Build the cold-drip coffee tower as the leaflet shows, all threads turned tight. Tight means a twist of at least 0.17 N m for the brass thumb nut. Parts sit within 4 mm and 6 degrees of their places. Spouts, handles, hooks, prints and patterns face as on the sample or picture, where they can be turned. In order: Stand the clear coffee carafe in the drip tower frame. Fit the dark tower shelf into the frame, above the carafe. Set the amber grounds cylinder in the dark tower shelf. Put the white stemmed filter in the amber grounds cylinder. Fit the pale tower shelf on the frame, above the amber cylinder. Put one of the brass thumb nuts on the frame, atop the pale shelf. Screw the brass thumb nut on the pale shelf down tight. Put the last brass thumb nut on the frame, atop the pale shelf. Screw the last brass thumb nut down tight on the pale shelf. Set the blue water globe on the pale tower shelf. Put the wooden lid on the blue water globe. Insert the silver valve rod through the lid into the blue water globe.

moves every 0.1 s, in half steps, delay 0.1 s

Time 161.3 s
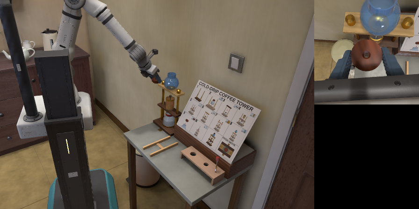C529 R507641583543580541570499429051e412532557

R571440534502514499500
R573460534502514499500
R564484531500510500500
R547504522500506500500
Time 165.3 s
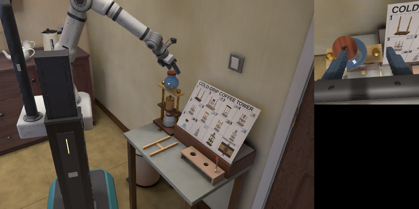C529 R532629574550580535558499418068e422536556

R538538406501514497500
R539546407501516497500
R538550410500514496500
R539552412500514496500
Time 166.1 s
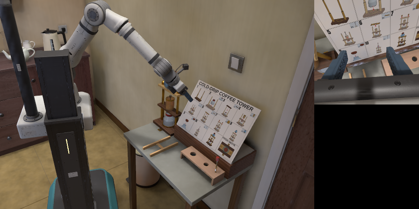C529 R548648537559577525540499408068e439547542

R537554413501514497500
R539552412501514497500
R539552412500516496500
R539552412500516496500
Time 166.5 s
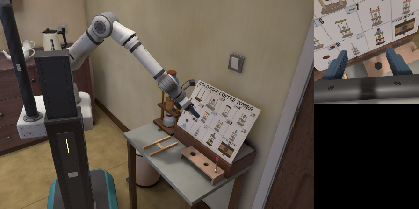C529 R558662516564575518528498404068e451560531

R539552412500516496500
R539550412500516496500
R539550412500514496500
R540550413498512497500
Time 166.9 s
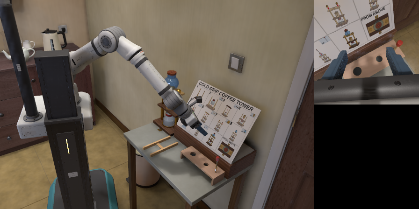C529 R565672499567573511519498402068e457571524

R541552418499512498500
R537548432
R534544448499504498500
R526534470
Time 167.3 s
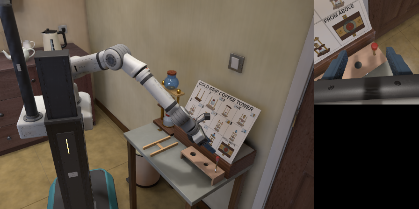C529 R573683482568573507513497401068e463587515

R517524489
R509510499
hold
hold
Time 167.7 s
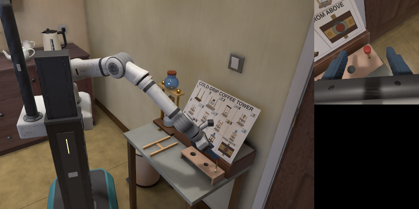C529 R577687480569573506512497401068e465596513

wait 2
R503506501500500500467
R507514500
R514524500
R519528500
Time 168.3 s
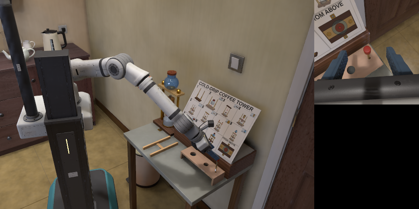C529 R577689480569573506512497401066e466598513

R518528503
R515522502
R513518501
R508516502
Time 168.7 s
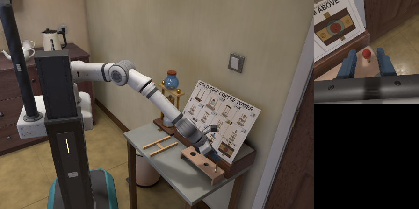C529 R581694480569573506512497401035e468605513

R506508501
hold
hold
hold
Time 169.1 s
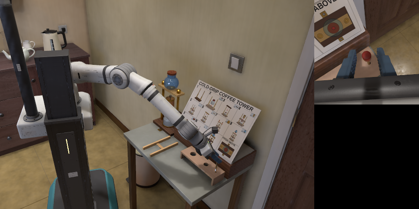C529 R582696480569573506512497401035e469608513

hold
R500498500502500499474
hold
R500500500500500500500
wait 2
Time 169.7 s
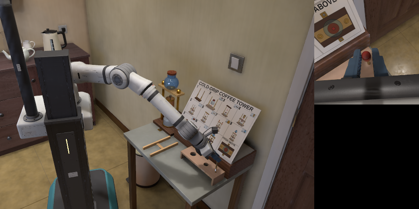C529 R582696480569572506512497401015e469608512

hold
R498494501
R498482501
R498462501
